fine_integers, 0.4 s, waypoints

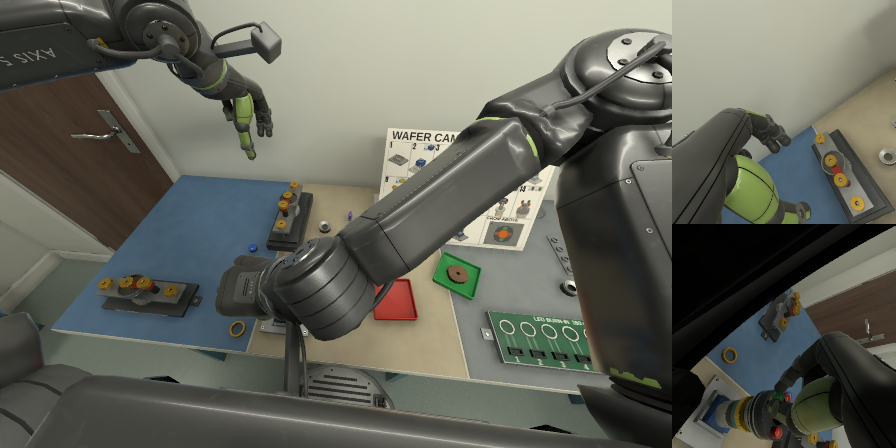R 219 139 185, 32 5 -95, -4 100 3, 0, tips 15 36 124, 16 57 126, 7 45 63, -10 43 55, -22 42 51. L 482 200 313, 0 0 -100, -100 1 0, 63, tips 15 -7 125, 24 -85 126, 6 -86 126, -10 -41 66, -22 -39 60. Base. Head 6 50. Camera 98 10 545, 63 6 -77, 10 -99 0
21950,13940,18452,-480,28178,577,20,1538,3565,12428,1610,5705,12583,682,4465,6281,-1015,4321,5550,-2209,4181,5051,48156,20025,31307,22140,-22255,-19,6336,1525,-731,12455,2385,-8546,12556,618,-8587,12563,-976,-4051,6563,-2167,-3873,5974,0,0,0,1008,8803

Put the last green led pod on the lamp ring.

22022,13697,18353,-471,28189,577,52,1620,4802,12044,1799,4494,12168,679,4468,6276,-1028,4346,5538,-2129,4095,5117,48168,20015,31293,22139,-22254,-28,6315,1504,-710,12455,2388,-8528,12556,618,-8578,12565,-980,-4044,6515,-2150,-3875,5985,-1,0,0,1004,8802
